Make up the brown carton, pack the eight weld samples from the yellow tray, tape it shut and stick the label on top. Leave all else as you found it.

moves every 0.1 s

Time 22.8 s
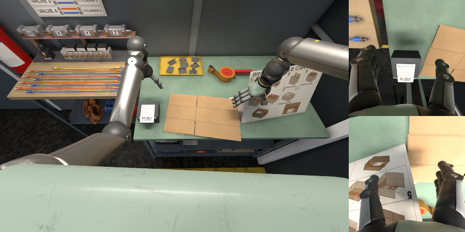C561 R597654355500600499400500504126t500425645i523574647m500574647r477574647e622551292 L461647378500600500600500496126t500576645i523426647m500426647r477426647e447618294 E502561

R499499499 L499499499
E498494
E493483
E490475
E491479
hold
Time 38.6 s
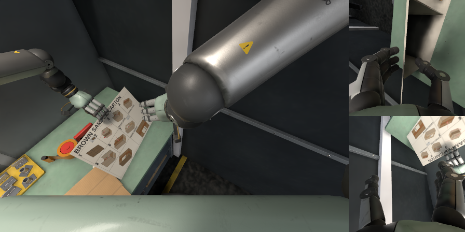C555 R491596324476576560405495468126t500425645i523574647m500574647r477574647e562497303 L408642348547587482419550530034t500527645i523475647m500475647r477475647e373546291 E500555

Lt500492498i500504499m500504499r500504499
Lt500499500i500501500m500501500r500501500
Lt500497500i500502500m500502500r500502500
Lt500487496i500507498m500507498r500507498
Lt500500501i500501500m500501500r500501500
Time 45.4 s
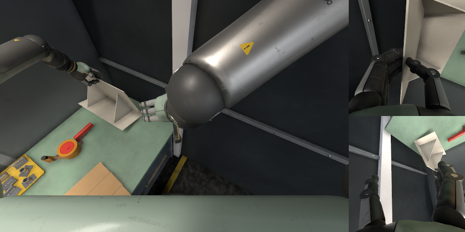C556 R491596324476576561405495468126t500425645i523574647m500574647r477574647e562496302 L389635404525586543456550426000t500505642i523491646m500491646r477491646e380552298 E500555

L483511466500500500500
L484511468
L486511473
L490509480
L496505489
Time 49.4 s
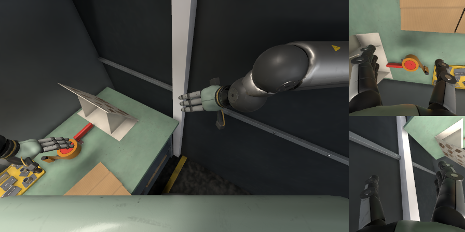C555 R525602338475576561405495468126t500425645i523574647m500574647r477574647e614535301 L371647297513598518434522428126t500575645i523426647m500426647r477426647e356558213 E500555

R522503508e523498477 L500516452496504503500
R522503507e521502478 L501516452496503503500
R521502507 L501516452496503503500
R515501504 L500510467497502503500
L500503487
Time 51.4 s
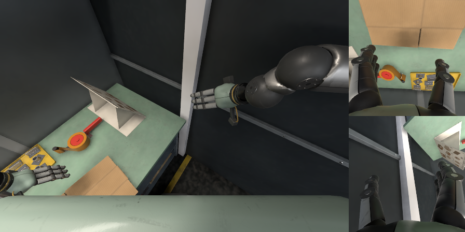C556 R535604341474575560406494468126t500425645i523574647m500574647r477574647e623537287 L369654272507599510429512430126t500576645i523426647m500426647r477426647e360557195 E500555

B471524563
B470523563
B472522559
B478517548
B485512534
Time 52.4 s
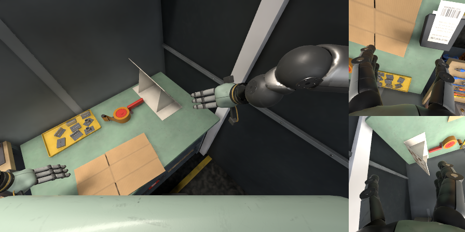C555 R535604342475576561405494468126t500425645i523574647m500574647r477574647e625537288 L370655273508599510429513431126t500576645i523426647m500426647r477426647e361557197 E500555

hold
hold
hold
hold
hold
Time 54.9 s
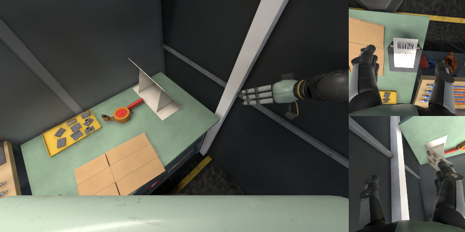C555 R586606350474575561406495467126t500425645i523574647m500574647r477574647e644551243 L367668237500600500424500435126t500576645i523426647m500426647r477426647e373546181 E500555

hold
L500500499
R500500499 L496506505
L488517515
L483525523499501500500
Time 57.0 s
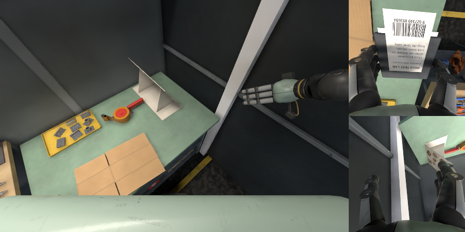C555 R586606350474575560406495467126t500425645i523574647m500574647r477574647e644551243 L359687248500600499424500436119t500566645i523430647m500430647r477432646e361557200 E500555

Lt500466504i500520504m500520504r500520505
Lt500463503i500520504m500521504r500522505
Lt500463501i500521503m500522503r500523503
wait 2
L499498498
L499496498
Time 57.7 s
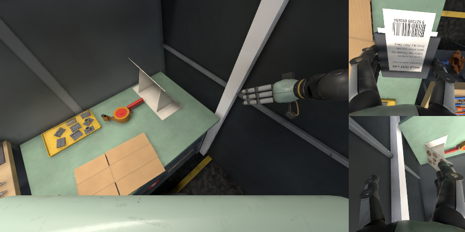C555 R586606350474575560406495467126t500425645i523574647m500574647r477574647e644551243 L359687248500600499424499436114t500564647i523433648m500433647r477433647e361557200 E500555

L499492498
L500487499
L505481503t500462501r500520504
L511476507e505496491
L517471510e504494492
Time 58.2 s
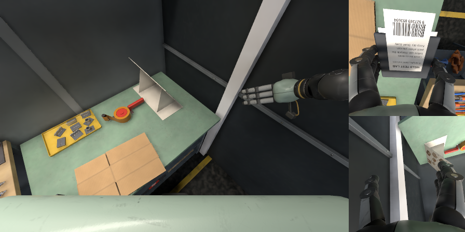C555 R587605350475575561406495467126t500425645i523574647m500574647r477574647e646551243 L361682249500600499424499436114t500565647i523433648m500433647r477433648e363556197 E500555

L520476513e500494500
L522486516e496500507
L522493517e493502513
L523494517e490496521
L524493516e488490528
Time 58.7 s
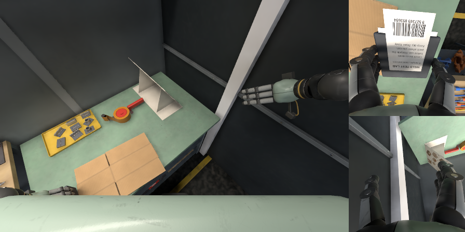C555 R586606350475575561406495467126t500425645i523574647m500574647r477574647e645551243 L372678257500600499424499435114t500565647i523433648m500433647r477433648e359555204 E500555

L525494515e488490532
Re500500501 L525494516e489494538
L525493517e491494534
L524493516e494498530
L524492516e497502527
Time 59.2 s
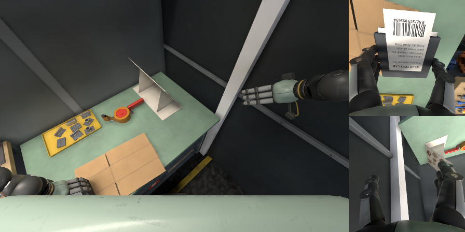C555 R586606350475575560406495467126t500425645i523574647m500574647r477574647e645551242 L385679266500600499424499435114t500565647i523433648m500433647r477433648e354552224 E500555

L524492516
L525493516
L525493516
L524492517
L524492516
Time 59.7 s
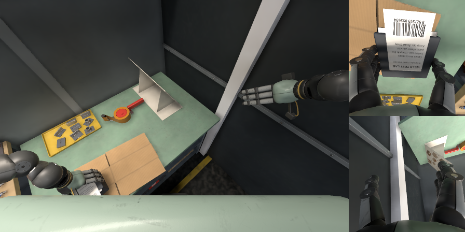C555 R586606350475575561406495467126t500425645i523574647m500574647r477574647e645551242 L397679276500600499424500435114t500565647i523433648m500433647r477433648e353557241 E500555

L524493516
L524493517
L524493516
L524493516
L524492516
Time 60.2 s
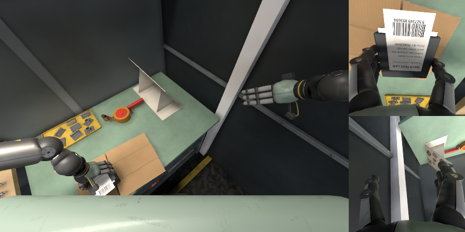C555 R586606350475575560406495467126t500425645i523574647m500574647r477574647e645551242 L410679285500600499424500435114t500565647i523433648m500433647r477433648e356562258 E500555

L524492516
L524493516501500500500e513503533
L523493517e514502533
L524493518e515503531
L522492516
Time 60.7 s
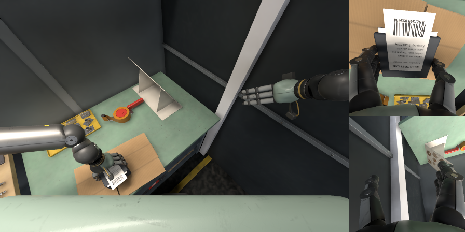C555 R586606349474575560406495467126t500425645i523574647m500574647r477574647e645551242 L422679295500600500424500435114t500565647i523433648m500433647r477433648e363565275 E500555

L514492508
hold
L500493498
hold
L502493500
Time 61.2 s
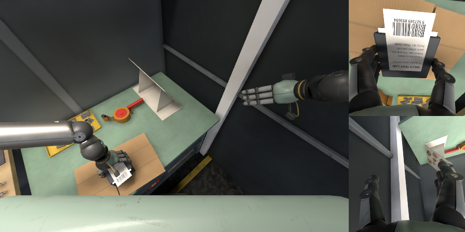C555 R586606349474575561406495467126t500425645i523574647m500574647r477574647e645551242 L426679297500600500424500435114t500565647i523433648m500433647r477433648e366567279 E500555

L510493507
L520493514
L525492518
L524492517
L523492516
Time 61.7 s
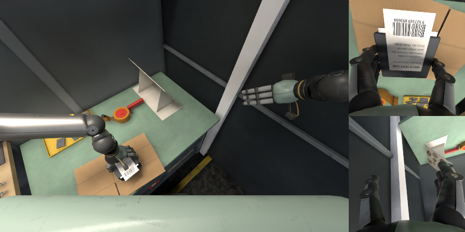C556 R586606349474575560406495467126t500425645i523574647m500574647r477574647e644551241 L435679304500600499424500435114t500565647i523433648m500433647r477433648e373569289 E500555

L523493516
L523493516
L524493516
L523493516e525501521
L523492516e524500519
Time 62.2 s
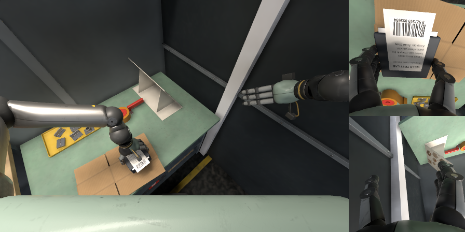C556 R586606349474575560406495467126t500425645i523574647m500574647r477574647e644551241 L447679313500600499424499435114t500565647i523433648m500433647r477433648e385571300 E500555

L523492517e524500517
L523492516e524500516
L522493516e524501515
L522492516e524500514
L523492516e525499514
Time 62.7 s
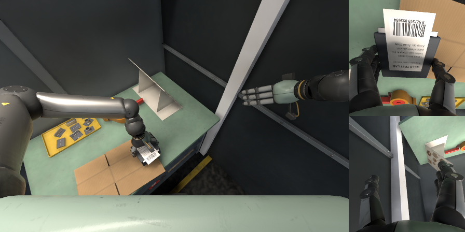C556 R586606349474575561406495467126t500425645i523574647m500574647r477574647e644551241 L460679323500600499424499435114t500565647i523433648m500433647r477433648e397573308 E500555

L523493516e525500513
L522492517e525500512
L522492516e527499512
L522492516e526499511
L522492516e527500510
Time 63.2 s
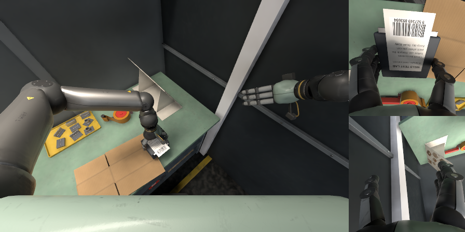C556 R586606349474575560406495467126t500425645i523574647m500574647r477574647e644551241 L473679332500600499424499435114t500565647i523433648m500433647r477433648e410574314 E500555

L522492516e527500509
L522492516e526499508
L523492516e528498508
L522492516501500500500e528498507
L522492516e529499506
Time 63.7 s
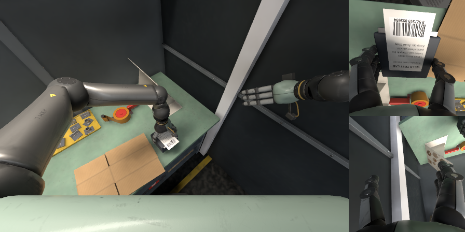C556 R586606349474575560406495467126t500425645i523574647m500574647r477574647e644551241 L485679341500600499424499435114t500565647i523433648m500433647r477433648e424574318 E500555

L521494516e529499505
L521502515e532503503
L520511514e534509500
L512510508e523508499
L504503503e512505500
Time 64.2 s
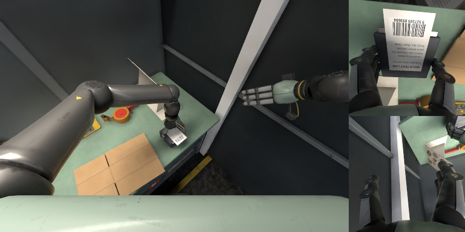C556 R586606349474575560406494467126t500425645i523574647m500574647r477574647e643551241 L496686349500600499424499435114t500565647i523433648m500433647r477433648e439578318 E500555

L498499499e503502500
L497498498e503501501
L498496498e503500501
Le504500500
hold
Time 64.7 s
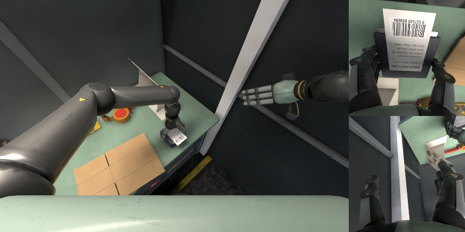C556 R586606349474575561406495467126t500425645i523574647m500574647r477574647e643551241 L496687350499600499424499435114t500565647i523433648m500433647r477433648e440579318 E500555

hold
L498502498t500471502i500515503m500516503r500515503
Lt500490502i500505501m500505501r500505501
Lt500500501i500499500m500499500r500499500
Lt500501500
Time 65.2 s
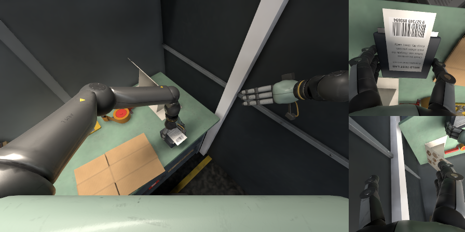C555 R586606349474575561406495467126t500425645i523574647m500574647r477574647e643551242 L496687351500600500424499435117t500566647i523431647m500432647r477432647e440580319 E500555

Li500500501m500500501r500500501
Lt500500501i500500501m500500501r500500501
Lt500502501i500498501m500498501r500499501
Lt500503500m500498500r500499500
Lm500498500
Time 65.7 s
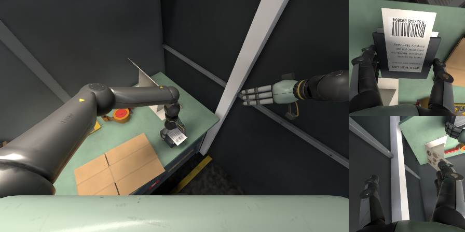C555 R586606349474575561406495467126t500425645i523574647m500574647r477574647e643551242 L496688350500600500424500435124t500569647i523428648m500428647r477429648e440580318 E500555

Lt500501500i500501500m500499500
Lm500501500r500500501
Lm500501500
Li500501500
hold
L499497498r500502500
L499485498e499489504
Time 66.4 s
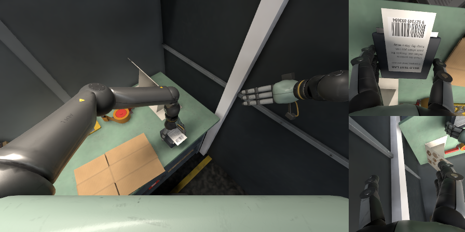C555 R586606349474575561406495467126t500425645i523574647m500574647r477574647e643551242 L496688350500600500424500435125t500570647i523428647m500428647r477428648e440580318 E500555

L500471497r500502500
L506467491
L514469482t500503499i500499500m500499500r500498499
L518471477t500504499i500498500r500497499
L517472479t500504498i500498499m500498499e509483504
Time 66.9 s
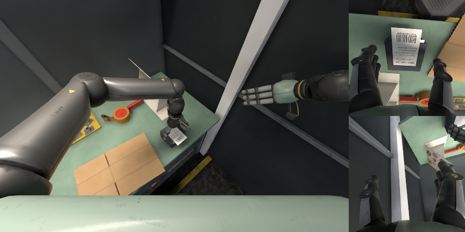C555 R586606349474575561406495467126t500425645i523574647m500574647r477574647e644551242 L501672344500600500424500435126t500573647i523427647m500427647r477429648e438571321 E500555

L510483487r500498499
hold
L499499498t500502499
Li500499500r500499500
R497501498499500500500 L496499500501499499500t500499500i500502500m500502500r500501500
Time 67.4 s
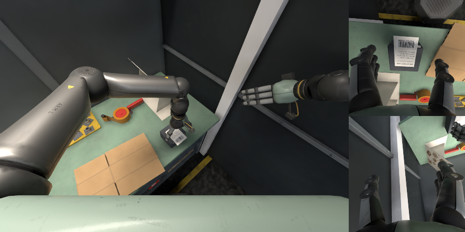C555 R586606349474575560406495467126t500425645i523574647m500574647r477574647e643551242 L504668340500600500424500435126t500575645i523426647m500426646r477427647e439568321 E500555

R490514491494502504500 L485498504504495497500t500495500i500506500m500506500r500505500
R482528484489505508500 L472497507507491495500t500492500i500509500m500509500r500509500
R478534482487507510500 L464497509508488493500t500490500i500510500m500510500r500510500
R477534482486507510500 L462497510508488493500t500490500i500510500m500510500r500510500
R478535481486506510500 L463497510508488493500t500492500i500510500m500510500r500510500e454500488
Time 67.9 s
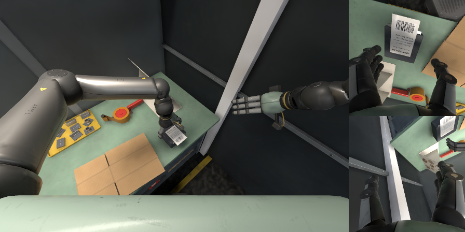C555 R577621342468582548405476478126t500425645i523574647m500574647r477574647e643552247 L490667345508599512436514424108t500564646i523439647m500439647r477438647e418569319 E500555

R480535481486506510500 L466497510508489493500t500493500i500511500m500511500r500511500e457498486
R480536481486507510500 L466496510509488494500t500494499i500511500m500511500r500511500
R480536482486507510500 L465497509509488494500t500494499i500511500m500512500r500511500
R479535482487506510500 L465497509508488493500t500493499i500511500m500512500r500511500
R480532483488506510500 L466497509508489493500t500492500i500510500m500511500r500511500
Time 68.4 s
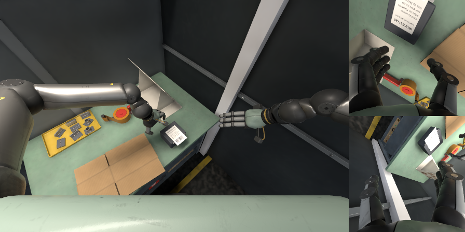C555 R566641332457585530411455499126t500425645i523574647m500574647r477574647e642554254 L472665352515594530457533416082t500555645i523455647m500455647r477455647e395569309 E500555

R487520488492504506500 L478498505505493496500t500491500i500505500m500505500r500504500
Lt500490500i500504500m500503500r500504500
Lt500489500
Lt500498500m500503500
Lt500487499i500509499m500509499r500510499
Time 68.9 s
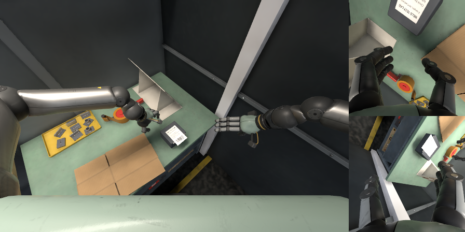C555 R563646329454585526413451505126t500425645i523574647m500574647r477574647e641556257 L467665354516592535464538415064t500543645i523462647m500462647r477461647e389570305 E500555

Lt500499500i500501500m500501500r500501500
R498498499 L498499499t500499500m500499500r500500499
R497498500 L498499499t500501500m500496500r500496500
Lt500499500r500498500
hold
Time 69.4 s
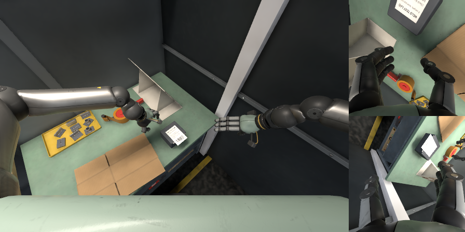C555 R563646330454585526413451505126t500425645i523574647m500574647r477574647e641556257 L466665354516592535464538415060t500540645i523463647m500463646r477463647e389570305 E500555

hold
hold
B500500503
B499501510
B498501521
B498501532
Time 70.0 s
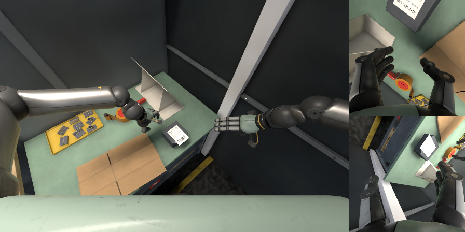C555 R563646330454585526413451505126t500425645i523574647m500574647r477574647e641556257 L466665353516592535464538415060t500539645i523463647m500462646r477463647e389570305 E500555

B497502542
B496503552
L498500499 B495503560
B495503568
B495503571
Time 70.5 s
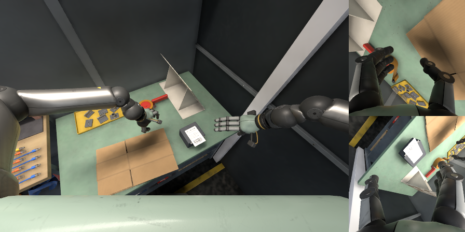C555 R563646330454585526413451505126t500425645i523574647m500574647r477574647e641556257 L466665353516592535464538415060t500539645i523463647m500462646r477463647e389570305 E500555

B495503576
B494503579
B494503578
B494504577
B495503573
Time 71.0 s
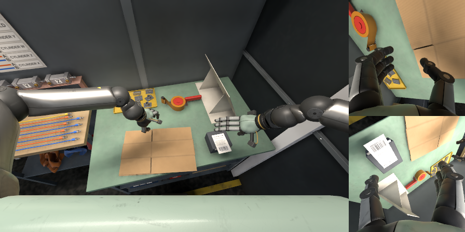C555 R563646330454585526413451505126t500425645i523574647m500574647r477574647e641556257 L466665353516592535464538415060t500539645i523463647m500462646r477463647e389570305 E500555

B495503569
B495503562
B496503555
B497502547
B497501537
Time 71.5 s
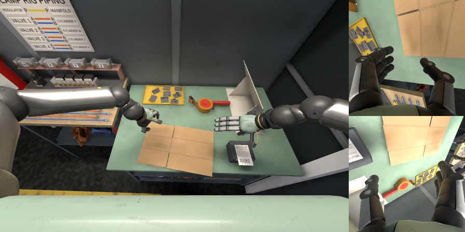C555 R563646330454585526413451505126t500425645i523574647m500574647r477574647e642556257 L467665354516592535464538415060t500539645i523463647m500462646r477463647e389570305 E500555

B498501526
B499501515
hold
hold
hold
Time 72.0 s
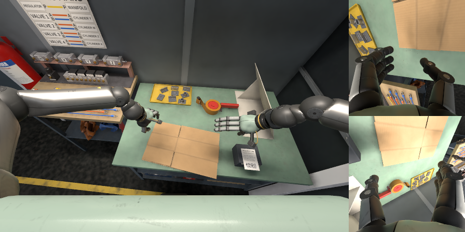C555 R563646330454585526413451505126t500425645i523574647m500574647r477574647e641556257 L466665354516592535464538415060t500539645i523463647m500462646r477463647e389570305 E500555

hold
hold
hold
R499500499 L499501499
R499506499e499507502 L499506499e501507501
R499515499e499516502 L499514499e501516501
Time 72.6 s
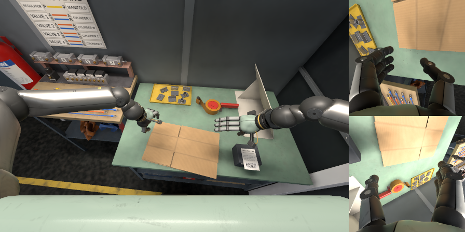C555 R563646330454585526413451505126t500425645i523574647m500574647r477574647e641556257 L466665354516592535464538415060t500539645i523463647m500462646r477463647e389570305 E500555

R499521499e499523502 L500521499e501523500
R499525499e499522503 L500525499e502524500
R500523499e499520503 L499524499e501522500
R499518499e499519502 L499520499e500519501
R499518498e500520502 L499518499e500520501
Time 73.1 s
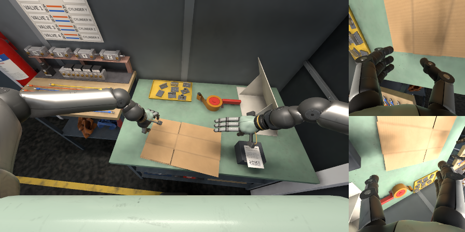C555 R563648330454585526413451505126t500425645i523574647m500574647r477574647e641556258 L466667354516592535464538415060t500539645i523463647m500462646r477463647e389571305 E500555

R499516498e500521501 L499515499e500519501
R500508499e500514500 L499508499e501512501
hold
hold
R499499499
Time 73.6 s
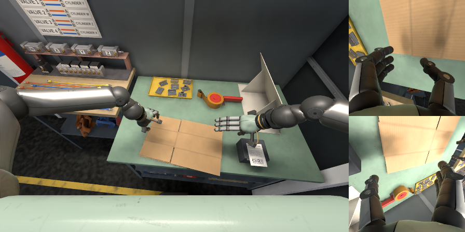C555 R563646330454585526413451505126t500425645i523574647m500574647r477574647e641556257 L466665354516592535464538415060t500539645i523463647m500462646r477463647e389570305 E500555

hold
R499500499
R493509494497501502500 L489499500502497498500
R484521487492503506500 L476498501505492496500
R478527483489504508500 L467497502507489495500
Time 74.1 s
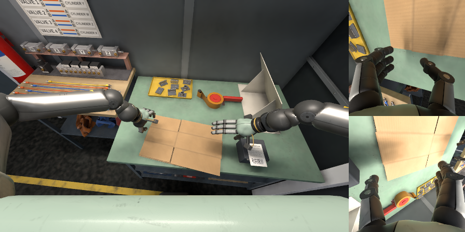C555 R559652326449584520416447512126t500425645i523574647m500574647r477574647e640557259 L460665354516590540472543414060t500539645i523463647m500462646r477463647e384570301 E500555

R477528483489503508500 L466497502508489494500
R484520487492502506500 L476498502506492496500
R494508494 L490499500
hold
R501500499
